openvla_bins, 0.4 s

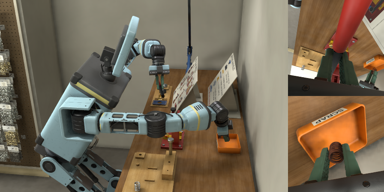R 413 204 1831, 33 65 69, 14 -75 64, 24. L 91 -49 2054, 7 99 -8, 100 -6 8, 14. Base. Camera 1041, -3 -91 -42

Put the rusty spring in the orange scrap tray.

131 150 142 128 128 128 0 128 128 128 128 128 128 0 128 128 128
